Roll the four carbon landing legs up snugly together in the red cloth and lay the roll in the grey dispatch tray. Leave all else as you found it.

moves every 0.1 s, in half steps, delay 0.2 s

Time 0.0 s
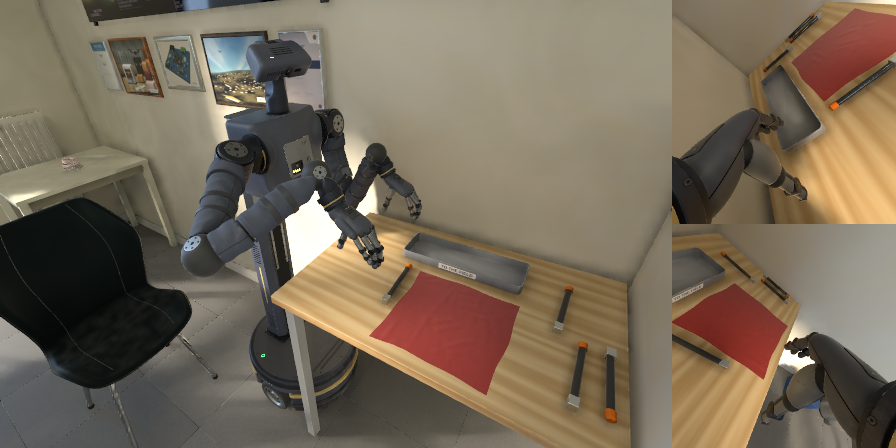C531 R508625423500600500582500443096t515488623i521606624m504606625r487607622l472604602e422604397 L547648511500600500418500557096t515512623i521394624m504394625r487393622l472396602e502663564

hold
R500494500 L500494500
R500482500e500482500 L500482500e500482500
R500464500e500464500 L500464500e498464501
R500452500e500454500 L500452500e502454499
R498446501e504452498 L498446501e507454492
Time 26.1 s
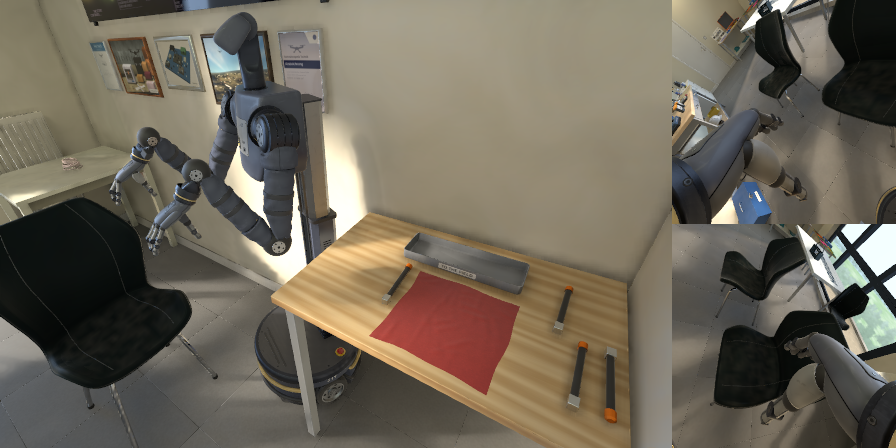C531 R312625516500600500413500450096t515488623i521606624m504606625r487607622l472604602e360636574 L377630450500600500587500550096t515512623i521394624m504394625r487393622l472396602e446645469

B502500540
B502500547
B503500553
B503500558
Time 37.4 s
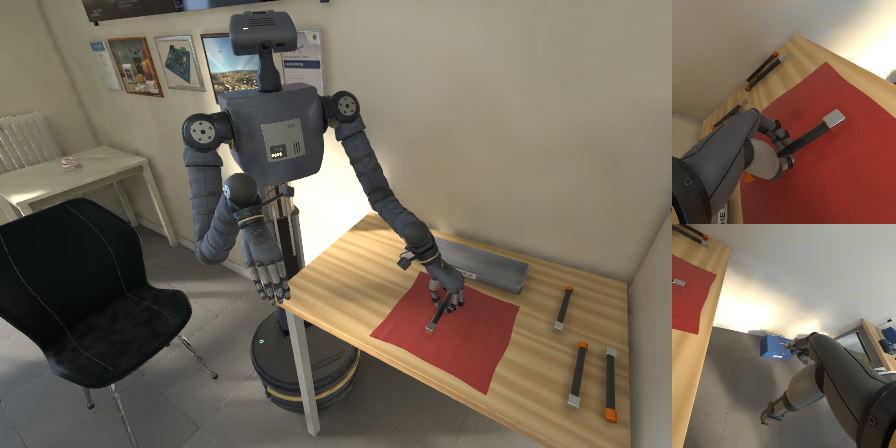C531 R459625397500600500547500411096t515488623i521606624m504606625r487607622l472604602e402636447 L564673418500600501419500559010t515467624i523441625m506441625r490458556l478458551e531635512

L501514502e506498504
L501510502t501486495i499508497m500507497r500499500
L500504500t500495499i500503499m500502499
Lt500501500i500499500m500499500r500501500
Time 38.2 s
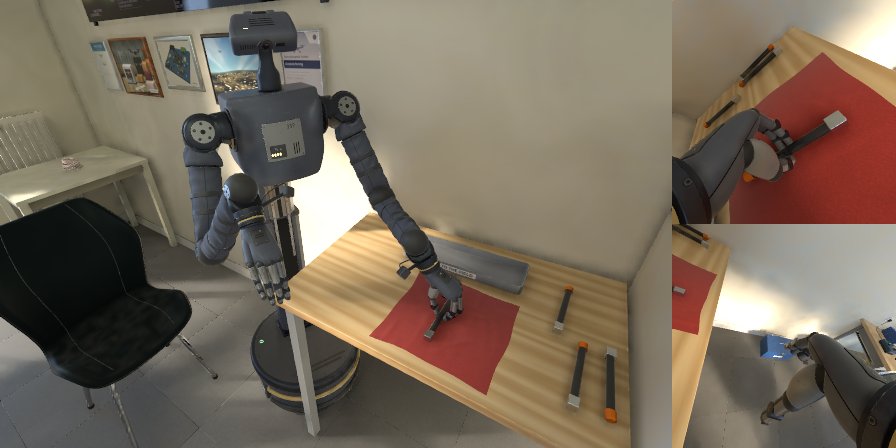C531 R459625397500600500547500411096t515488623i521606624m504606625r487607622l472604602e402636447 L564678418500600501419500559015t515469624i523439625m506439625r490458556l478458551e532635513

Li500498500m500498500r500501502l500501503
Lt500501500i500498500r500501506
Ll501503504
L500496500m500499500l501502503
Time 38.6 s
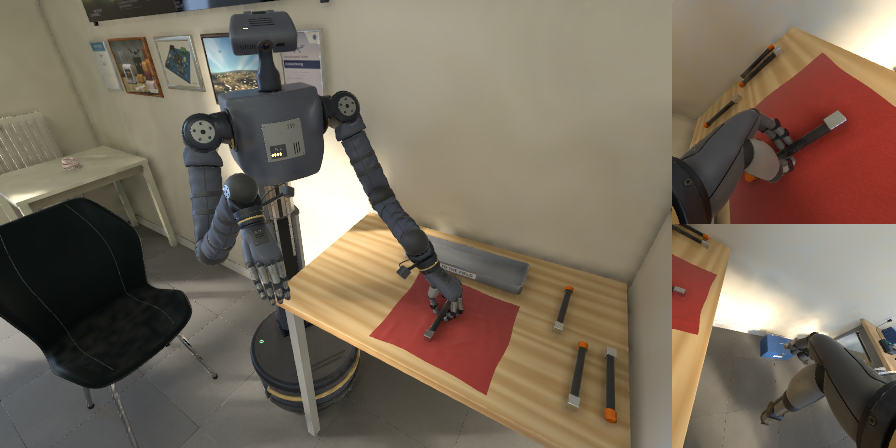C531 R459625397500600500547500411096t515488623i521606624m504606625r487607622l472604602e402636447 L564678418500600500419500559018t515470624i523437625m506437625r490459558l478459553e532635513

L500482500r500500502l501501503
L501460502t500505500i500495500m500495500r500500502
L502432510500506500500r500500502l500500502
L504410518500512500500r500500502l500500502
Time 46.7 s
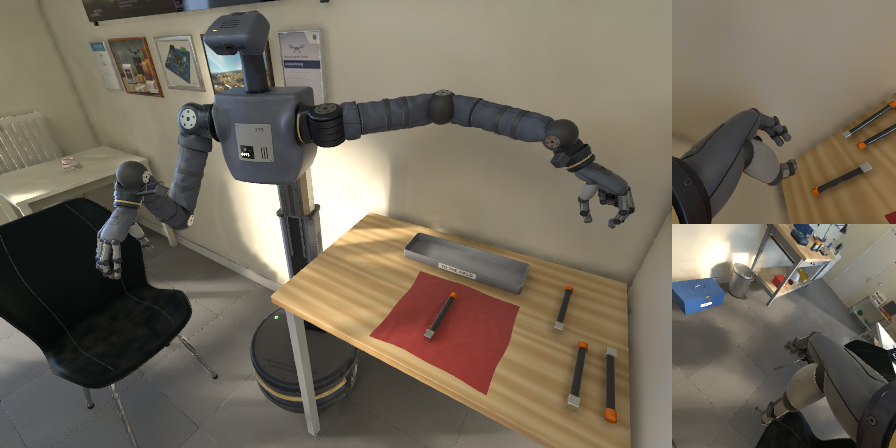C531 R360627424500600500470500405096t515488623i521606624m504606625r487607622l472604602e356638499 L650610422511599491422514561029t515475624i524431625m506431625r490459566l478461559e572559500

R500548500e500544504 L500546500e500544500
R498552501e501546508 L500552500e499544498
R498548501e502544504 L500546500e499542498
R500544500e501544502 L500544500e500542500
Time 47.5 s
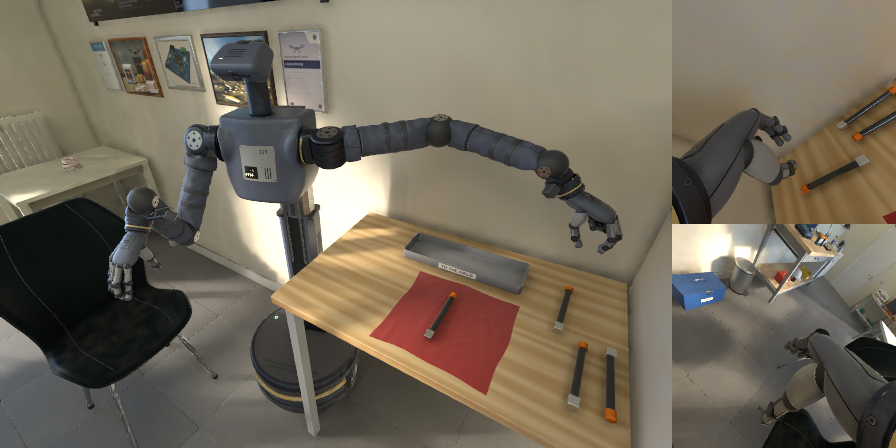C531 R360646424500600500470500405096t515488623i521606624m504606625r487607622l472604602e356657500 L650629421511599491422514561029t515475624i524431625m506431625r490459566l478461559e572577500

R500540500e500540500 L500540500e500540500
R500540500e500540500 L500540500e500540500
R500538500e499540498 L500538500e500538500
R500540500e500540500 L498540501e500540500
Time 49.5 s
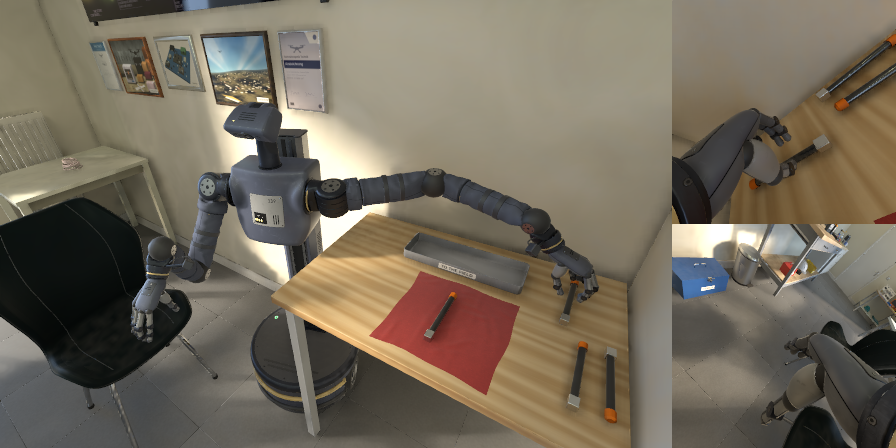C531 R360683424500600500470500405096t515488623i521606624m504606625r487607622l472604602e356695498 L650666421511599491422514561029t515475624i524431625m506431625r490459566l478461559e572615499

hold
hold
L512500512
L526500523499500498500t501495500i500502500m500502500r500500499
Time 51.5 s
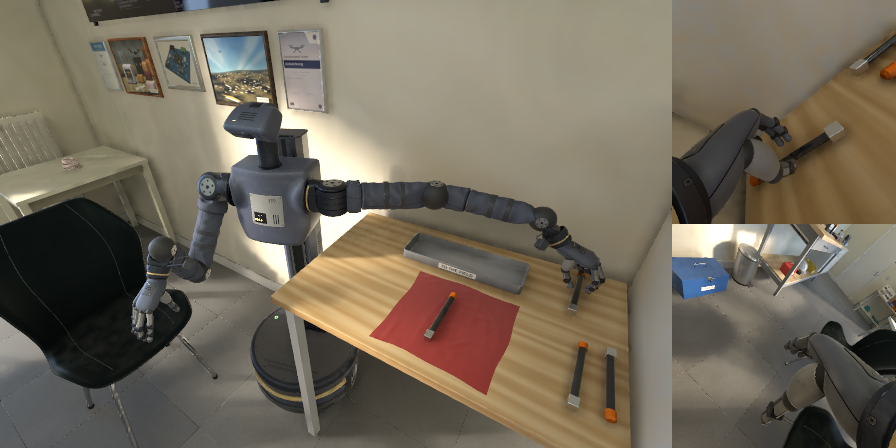C531 R360684424500600500470500405096t515488623i521606624m504606625r487607622l472604602e356695499 L666675435515598488423519561028t515475625i524432626m506432626r490460566l478461559e572626496

L500512500
L498506501t500495500i500506500m500505500
L500506500t500495500i500507500m500506500
Lt500495500i500507500m500506500
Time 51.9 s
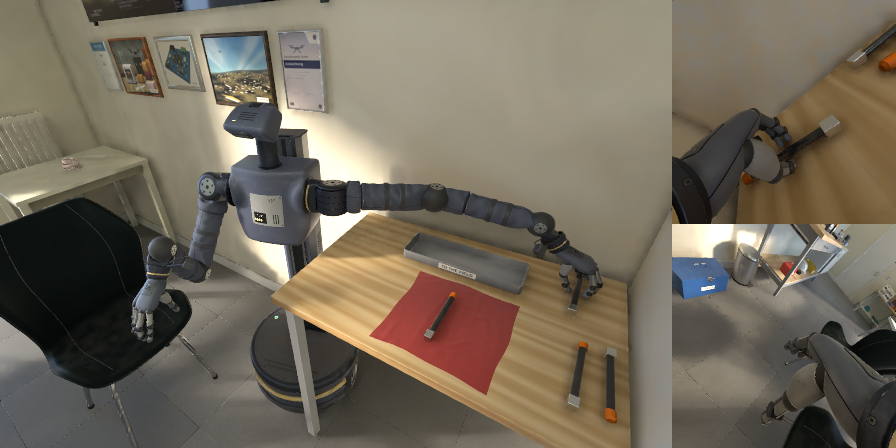C531 R360684424500600500470500405096t515488623i521606624m504606625r487607622l472604602e356695499 L666677435515598488423519561026t515473625i524433626m506433626r490460566l478461559e572627495

Lt500495500i500507500m500506500
L502504499t500495500m500506500
Lt500495500i500503499
Lt500492498i499505498m500503498r500500499
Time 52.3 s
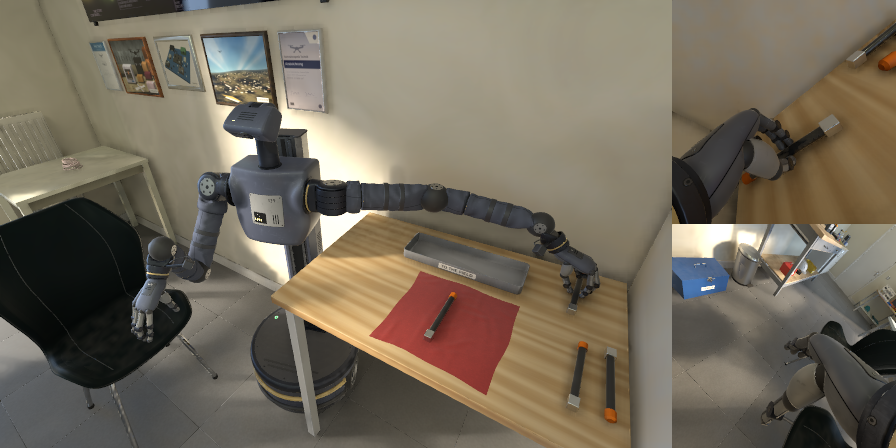C531 R360684424500600500470500405096t515488623i521606624m504606625r487607622l472604602e356695499 L666677435515598488423519561013t515469625i524441626m506440626r490460566l478461559e572627495

Lt501484495i498509497m500507496r500500497l501499498
Lt502478492i498512496m499509495
L500502500r500500497l501499497
L500496500t502478491i498514495m499511495r500500497
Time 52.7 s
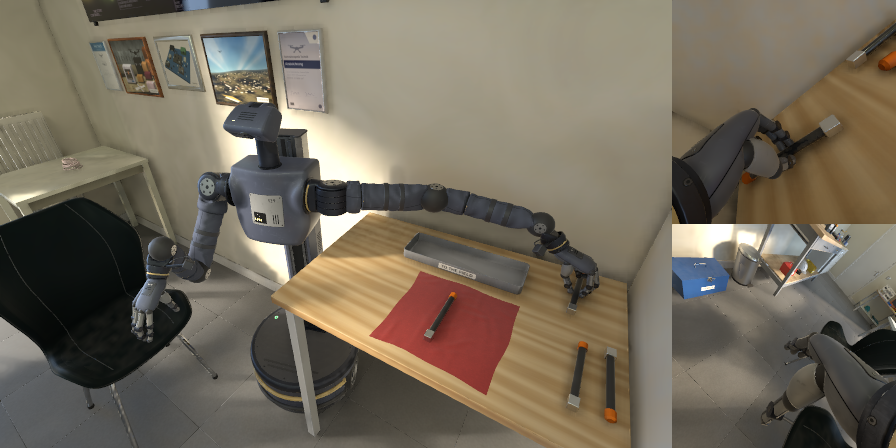C531 R360684424500600500470500405096t515488623i521606624m504606625r487607622l472604602e356695499 L666678435515598488423519561011t515467625i524442626m506441625r490460564l479460558e572627495

L497474499t502478492r500500497l500500498
L488450497r500500497l500500498
L454434490502500505500
L419432482507500510500i497512495r500499497l500499498
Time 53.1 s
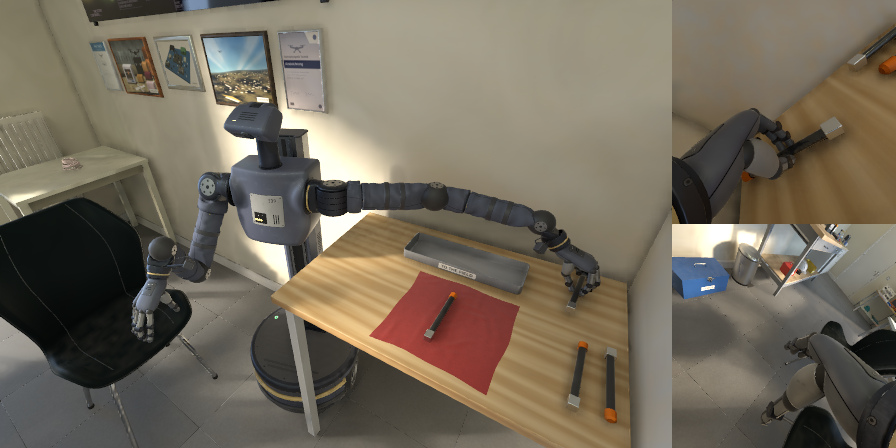C531 R360684424500600500470500405096t515488623i521606624m504606625r487607622l472604602e356695499 L665673435515598489423519561010t514467625i525443626m506442625r490460561l479460555e572624497

L393454472511500515500
L380480467512498517500
L374498465513498518500t504477492i497511496r500499498l500499498
L373502467513498518500
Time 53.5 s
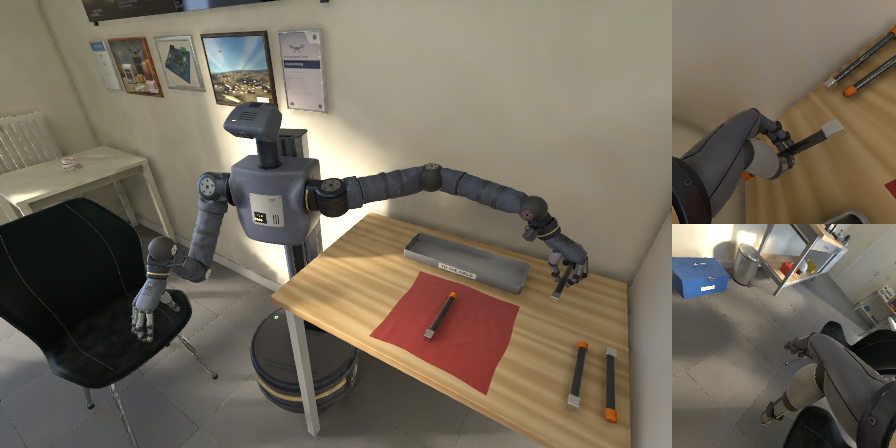C531 R360684424500600500470500405096t515488623i521606624m504606625r487607622l472604602e356695499 L644663430506600496421507561010t514467625i524443626m506442625r490459558l479459553e571611508

L371500468513500518500
L371500468513500518500t504477491r499499499
L373502467513498518500
L372502466513498518500
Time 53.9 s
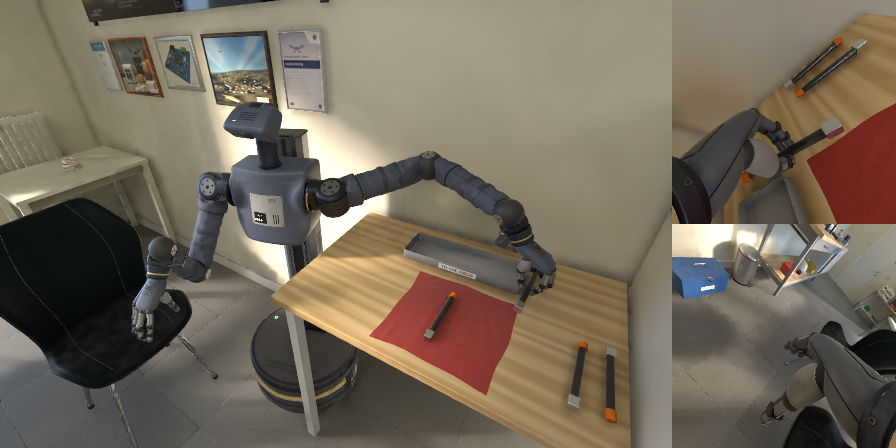C531 R360684424500600500470500405096t515488623i521606624m504606625r487607622l472604602e356695499 L616663423493600505421492561010t515467625i523442626m506442625r490458556l478458551e569604510

L372502466513498518500
L375506467513500518500
L380518469513500518500
L391530473512498517500
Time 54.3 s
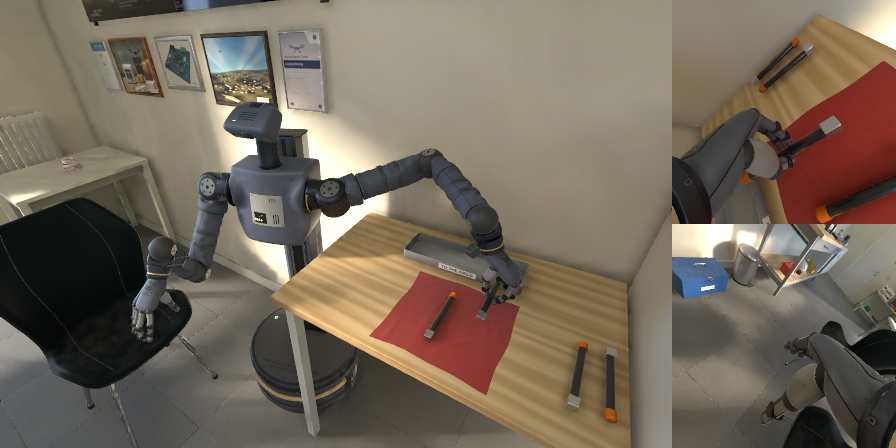C531 R360684424500600500470500405096t515488623i521606624m504606625r487607622l472604602e356695499 L589663416481597514422477558010t515467624i523442626m506442625r489458556l478458551e569602504

L420534479509498511500
L450528486505500506500
L475514494
hold
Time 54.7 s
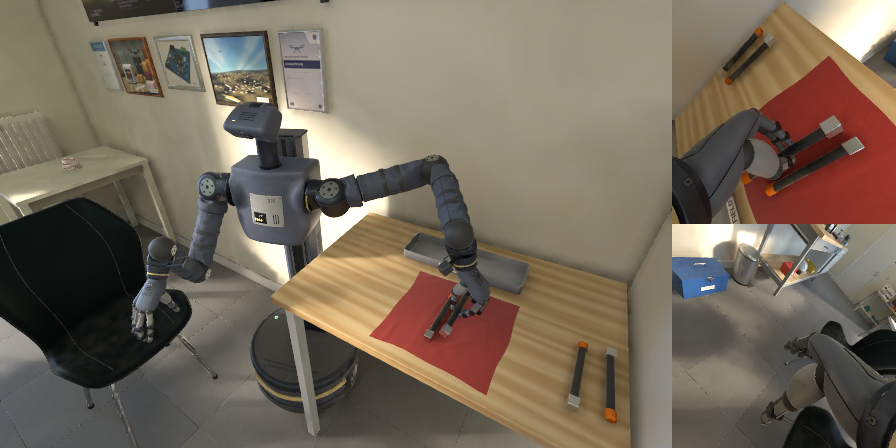C531 R360684424500600500470500405096t515488623i521606624m504606625r487607622l472604602e356695499 L571670411473594520424467555010t515467624i523442626m506442625r489458556l478458551e570604496

L500500500501500502500
hold
L500500500
L501500502
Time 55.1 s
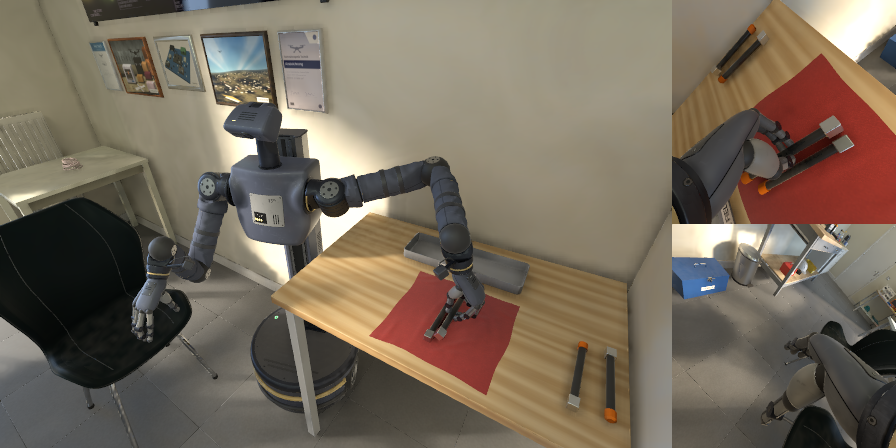C531 R360684424500600500470500405096t515488623i521606624m504606625r487607622l472604602e356695499 L570670411472594521424465555010t515467624i523442626m506442625r489458556l478458551e570604495

L501512502
L498526501
L496530502
L496526502
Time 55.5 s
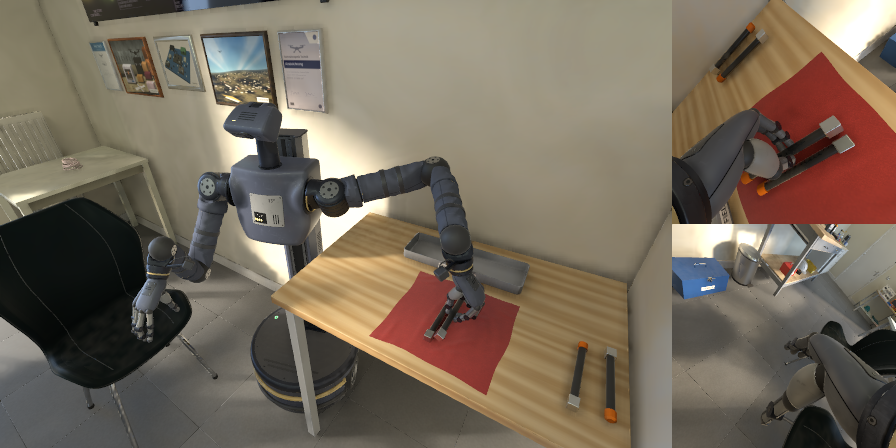C531 R360684424500600500470500405096t515488623i521606624m504606625r487607622l472604602e356695499 L570673411472594521424465555010t515467624i523442626m506442625r489458556l478458551e570605495

L497516503
L497508503t502483494i499510497m500507497
Lt501494498i500503499m500503499
L500498500500498500500t500501500i500499500m500499500
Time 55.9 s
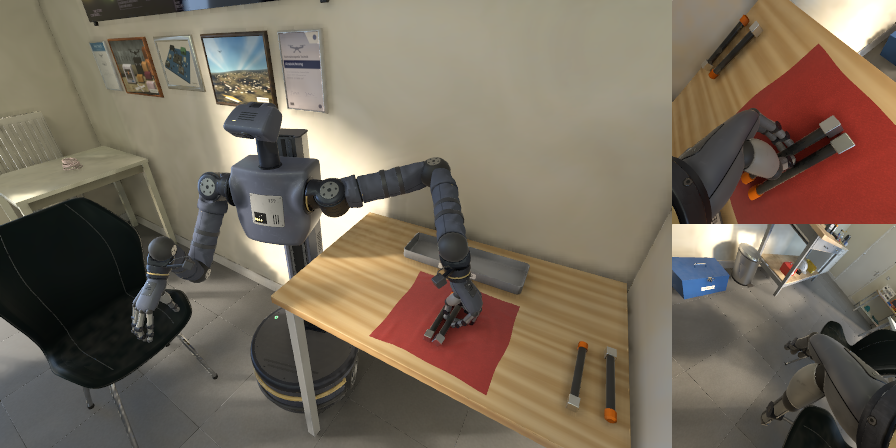C531 R360684424500600500470500405096t515488623i521606624m504606625r487607622l472604602e356695499 L569677412472594521424465555010t515467624i524442626m506442625r489458556l478458551e570605495

Lt500502500i499497500m500498500
Lt500502500i499496500m500497500
L498494501504500505500t500503500i499496500m500496500
L495490504508500512500i500495500m500496500r500500503l501502502
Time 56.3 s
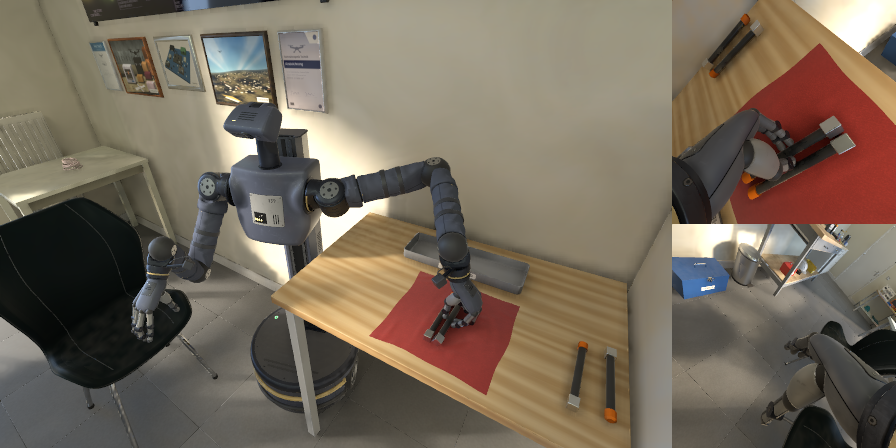C531 R360684424500600500470500405096t515488623i521606624m504606625r487607622l472604602e356695499 L569677412472594520424465555015t515470625i523440626m506439626r489458556l478458551e570605495

L490492507507500510500t500501500r500501504l501503503
L487494510505500506500t500501500i501497500m500497500r500502507l501502506
L492478506t500503500i500496500m500496500r500500504
L506462495499502498500r500500503l500500503
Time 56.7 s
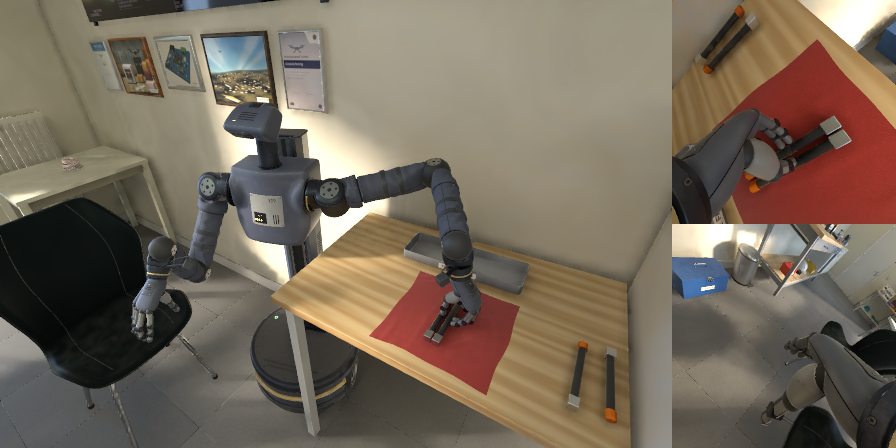C531 R360684424500600500470500405096t515488623i521606624m504606625r487607622l472604602e356695499 L567675413466591525426458553022t515472625i523435626m506435626r490459560l479461555e570605494

L543460469491502491500i500498499r500500502l500500502
L577468447485500481500r500500502
L597482434482500475500r500500502l500500502
L606494428481502473500
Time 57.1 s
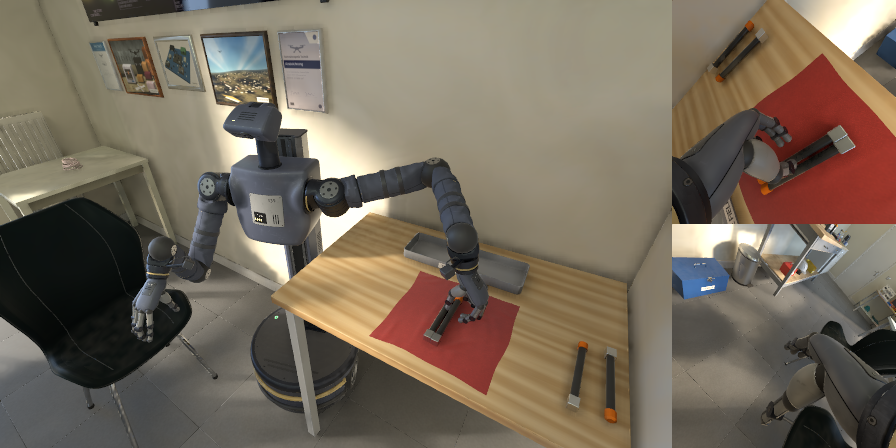C531 R360684424500600500470500405096t515488623i521606624m504606625r487607622l472604602e356695499 L576667407472594520424466555028t515475624i523432625m506432626r490459564l478461558e571606493

L607500425479502472500r500501501
L608500427479500472500l501500500
L608500427479500472500
L608500427479502472500
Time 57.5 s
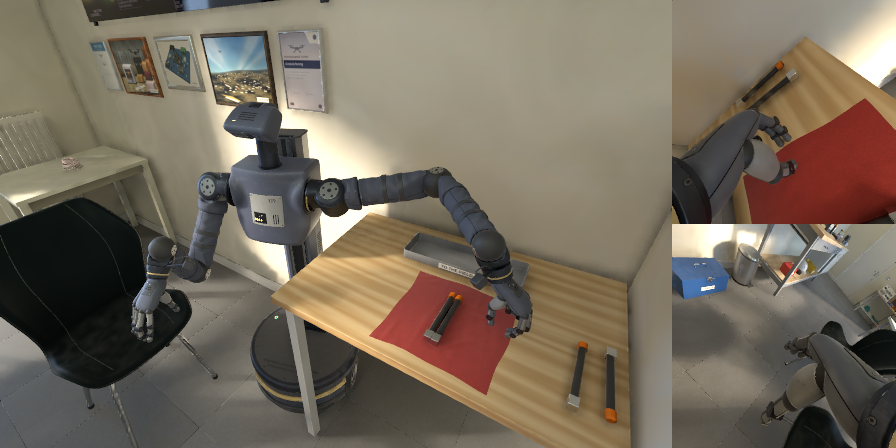C531 R360684424500600500470500405096t515488623i521606624m504606625r487607622l472604602e356695499 L599667391491599506420489559028t515475625i524432625m506432626r490459566l478461560e571611483

L604500429479502472500
L597500434481500473500
L575498446486500478500
L550500464489500485500
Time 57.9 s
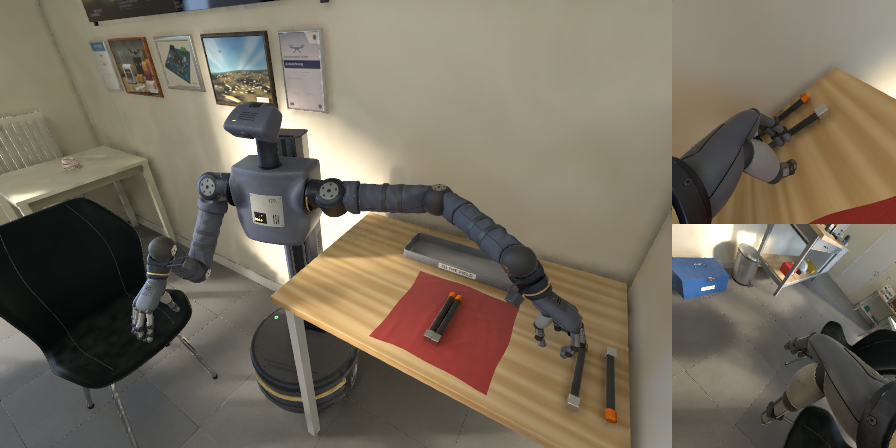C531 R360684424500600500470500405096t515488623i521606624m504606625r487607622l472604602e356695499 L622667376509599493421512560028t515475625i524431625m506432626r490460566l479461559e568621470

L525498482493500490500
hold
hold
hold
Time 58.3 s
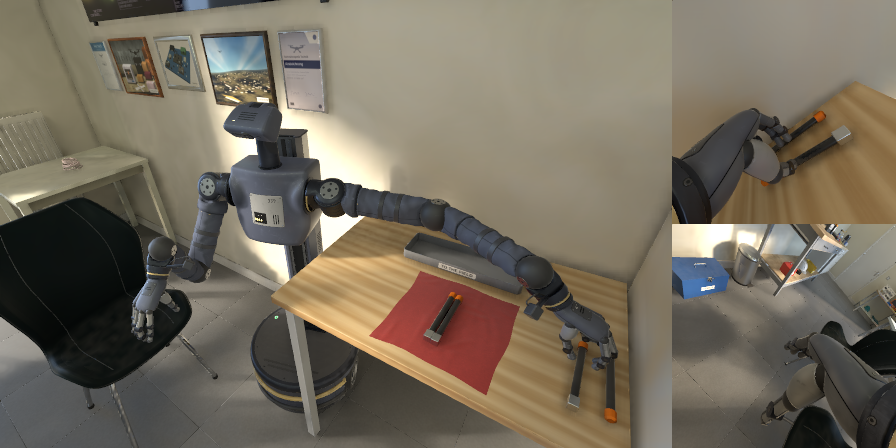C531 R360684424500600500470500405096t515488623i521606624m504606625r487607622l472604602e356695499 L629667371516598488422520559028t515475625i524431625m506432626r490460566l479461559e566625464

L504516498
L506534495
L505542496
L501540497
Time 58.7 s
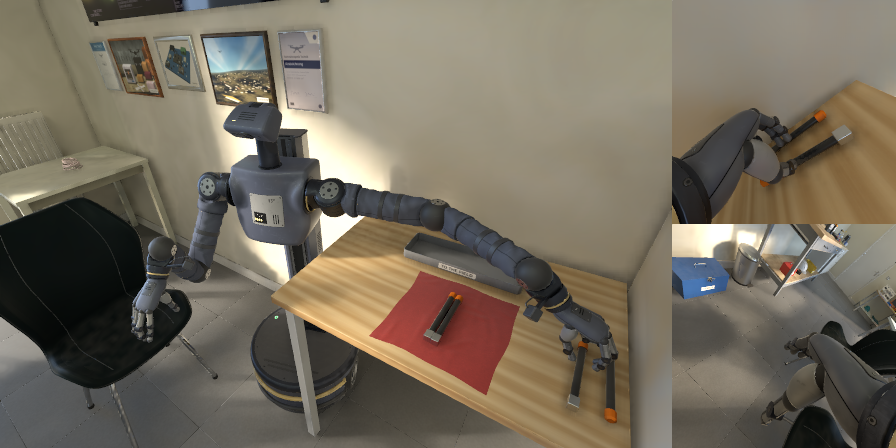C531 R360684424500600500470500405096t515488623i521606624m504606625r487607622l472604602e356695499 L630670371517598488422521559028t515475625i524431625m506432626r490460566l479461559e566626463

L498530501
L498520501
L501512502
L500506500t500495500i500503500m500505500
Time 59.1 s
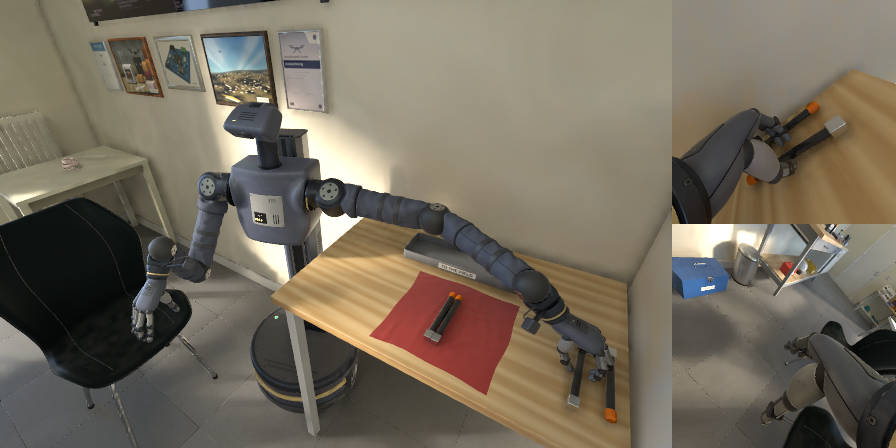C531 R360684424500600500470500405096t515488623i521606624m504606625r487607622l472604602e356695499 L630677371517598488422521559028t515475625i524431625m506432626r490460566l479461559e565628462

L500506500i500504500m500506500
Lt500495500i500504500m500506500
Lt500495500i500504500m500506500
Li500504500m500506500
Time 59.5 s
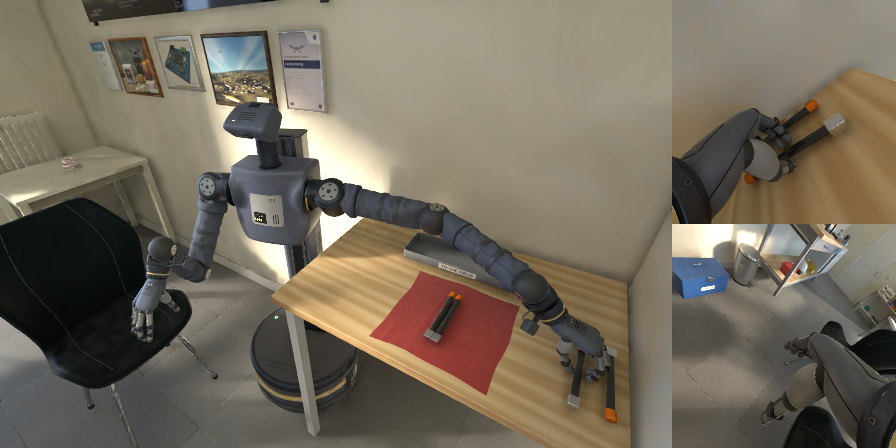C531 R360684424500600500470500405096t515488623i521606624m504606625r487607622l472604602e356695499 L630677371517598488422521559019t515471625i524435625m506437626r490460566l479461559e565628462

Lt500495500i500504500
Lt501500500i500504500m500501499
Li500504501
Lt501495499i500501500m500504499
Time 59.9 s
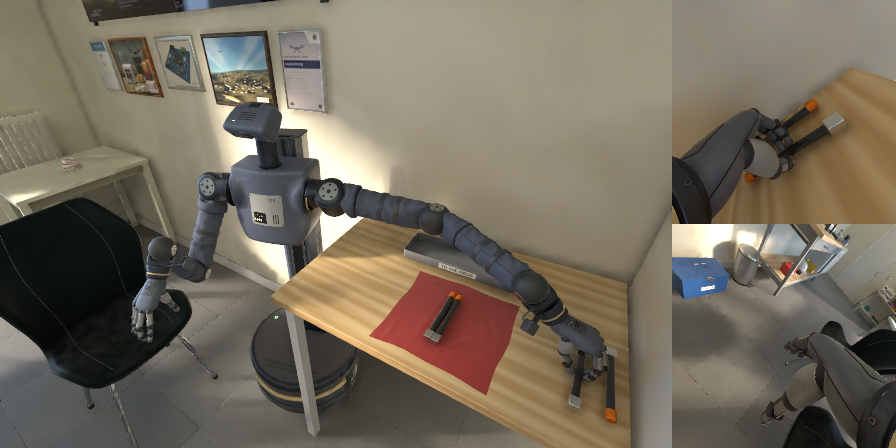C531 R360684424500600500470500405096t515488623i521606624m504606625r487607622l472604602e356695499 L630677371517598488422521559013t515468625i524440625m506440626r490460566l479461559e565628462

Lt501486496i499504498m500508497r500500498l500500498
Lt502478493i498507496m499511495r500500497
Lt502476491i498509496m499512494l501500497
L500502500t502478492r500500497
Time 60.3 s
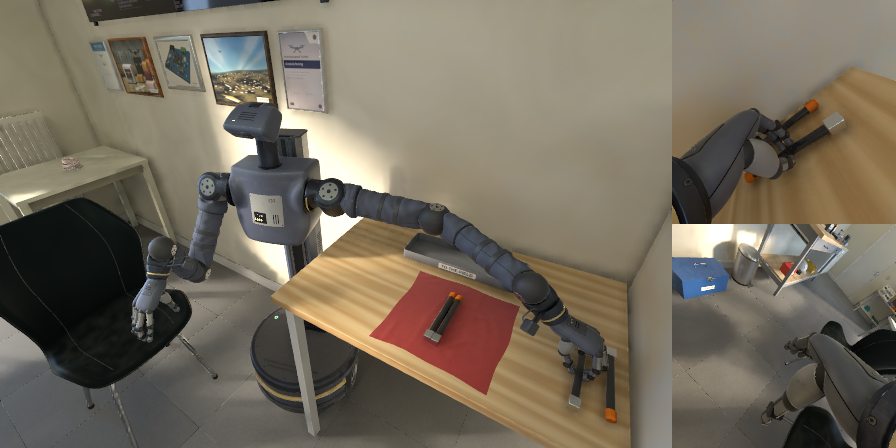C531 R360684424500600500470500405096t515488623i521606624m504606625r487607622l472604602e356695499 L630678371517598488422521559010t515467624i523441625m506441626r490460564l479461558e565628462

L500500500r500500497l501499497
L500494500
L496476502r500500497l500500498
L489456509501500502500l500500498
L462448528506500508500
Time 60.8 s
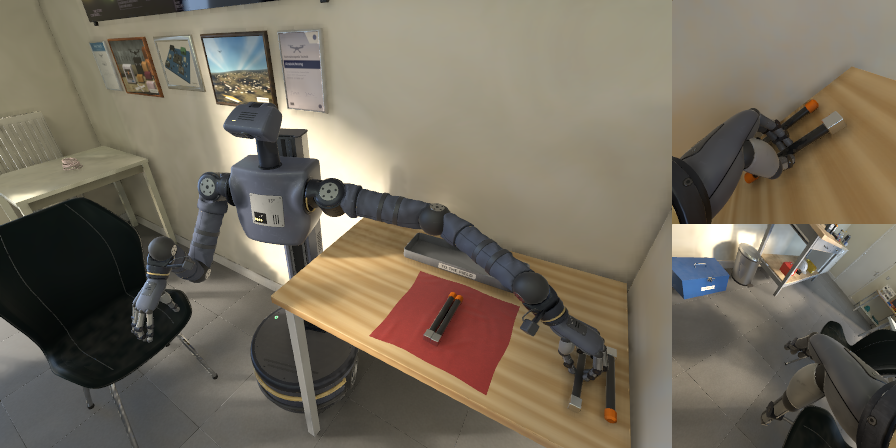C531 R360684424500600500470500405096t515488623i521606624m504606625r487607622l472604602e356695499 L630677371517598488422521559010t515466624i523441625m507441626r490460560l479460554e565627463

L434454548512498517500r500499498l500499498
L414472563514498522500e522450567
L407490571518500525500e515456568
L405498572519500527500r500499499l500499499e510460557
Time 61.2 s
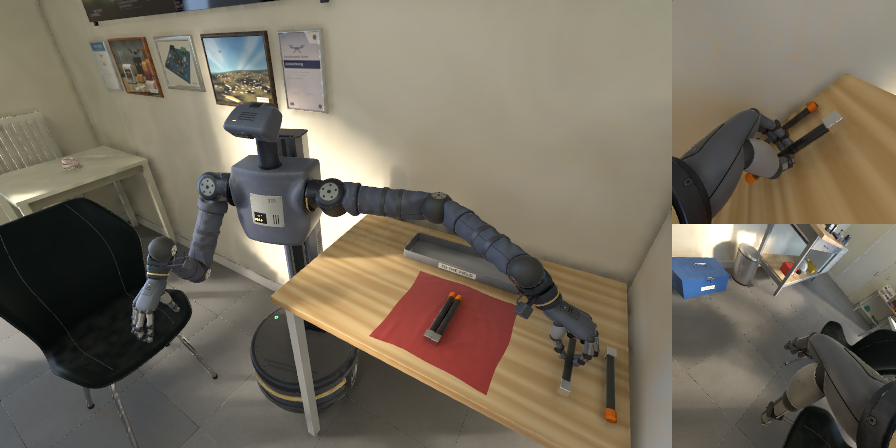C531 R360684424500600500470500405096t515488623i521606624m504606625r487607622l472604602e356695499 L619667378509599493420511559010t515466624i523441625m507441626r490459558l478460552e569617474

L402500571520498526500
L402502571520498524500
L402504571518500525500r500499499
L408508568518500525500
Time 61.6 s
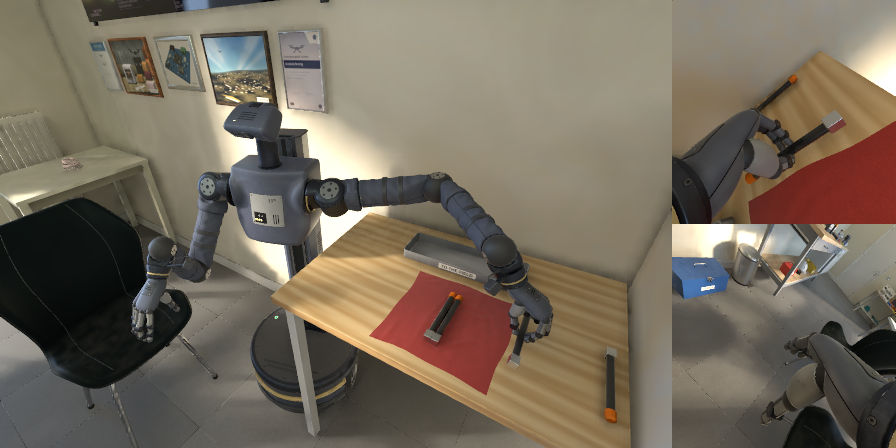C531 R360684424500600500470500405096t515488623i521606624m504606625r487607622l472604602e356695499 L598667393492599506420489559010t515466624i523441625m507441626r490458557l478459551e571609486

L416512562517498523500
L437514546513498518500
L459512530508500512500
L478508514505500506500
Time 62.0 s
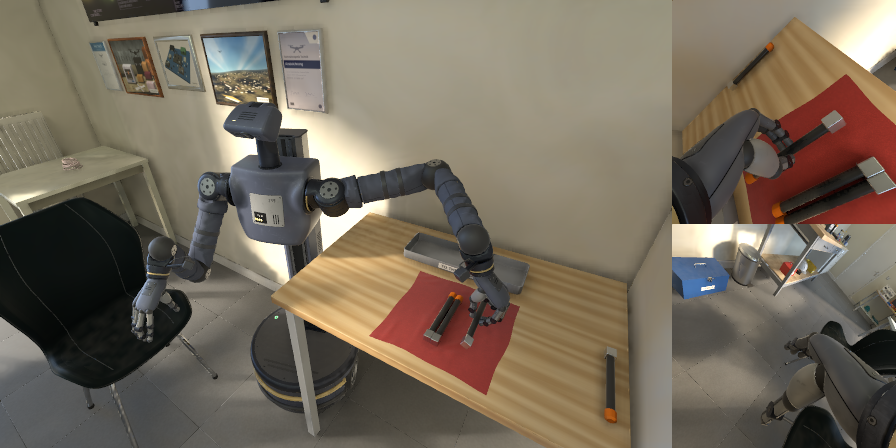C531 R360684424500600500470500405096t515488623i521606624m504606625r487607622l472604602e356695499 L579669408476596517422470556010t515466624i523441625m507441626r490458556l478459551e570605494

hold
hold
hold
L497514503
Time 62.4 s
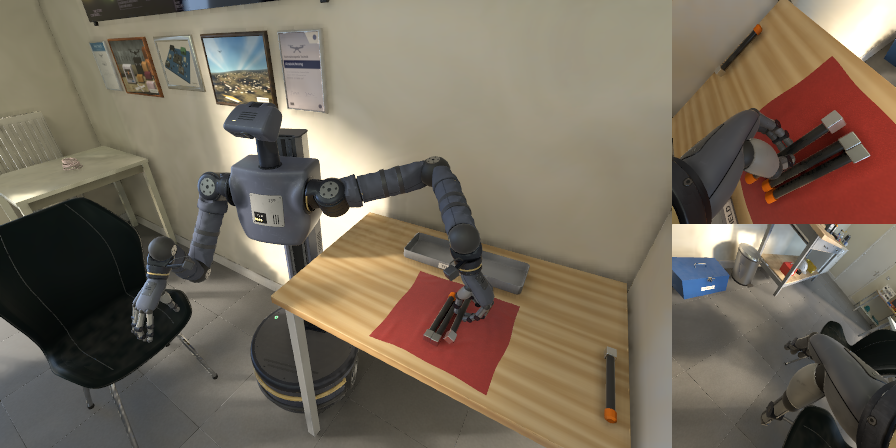C531 R360684424500600500470500405096t515488623i521606624m504606625r487607622l472604602e356695499 L575670410472594520423466554010t515466624i523441625m507441626r490458556l478459551e570604495

L493528508
L494530507
L495524504
L495516502
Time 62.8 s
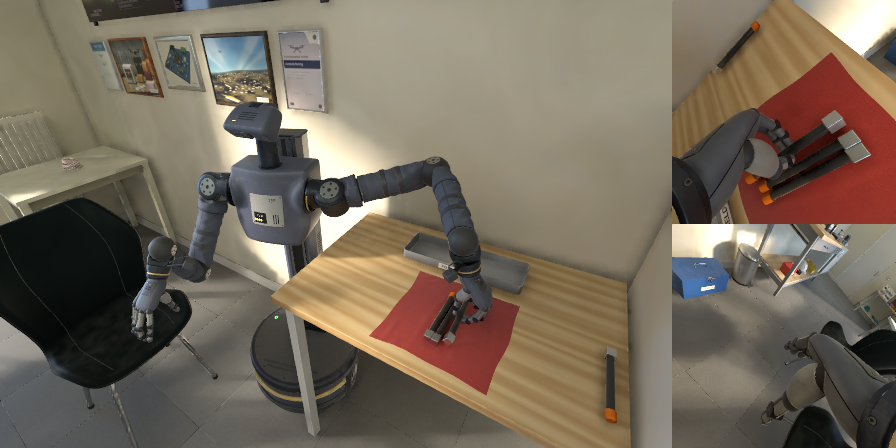C531 R360684424500600500470500405096t515488623i521606624m504606625r487607622l472604602e356695499 L574674411472594520424466554010t515466624i523441625m507441626r490458556l478459551e570604495

L495508502t500484494i499506498m499509496
L498502501t500494499i500502500m500503499
L502500499t500501500i500499500m500499500
L502498499t500502500i500498500m500498500
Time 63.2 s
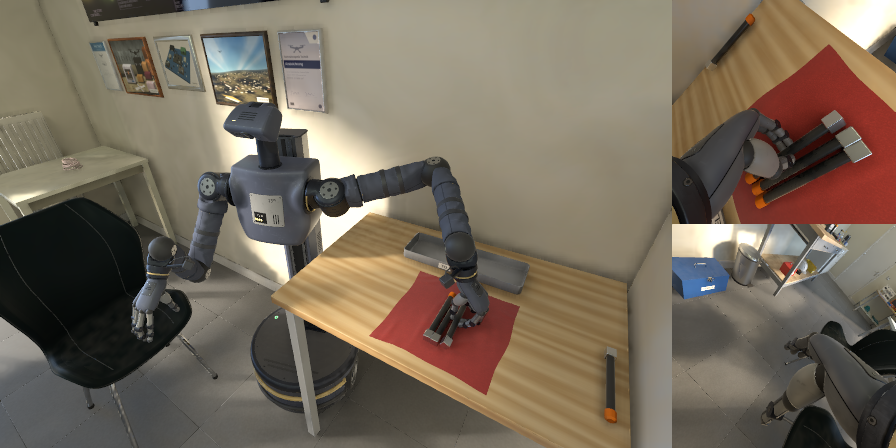C531 R360684424500600500470500405096t515488623i521606624m504606625r487607622l472604602e356695499 L573677412472594520424466555010t515466624i523441625m507441626r490458556l478459551e570604495

Lt500503500i500497500m500497500
L499494503505500506500t500503500i500496500m500497500
L494490505508500512500t500503500i500498500
L488492508507500510500m500497500r500501502l500501501
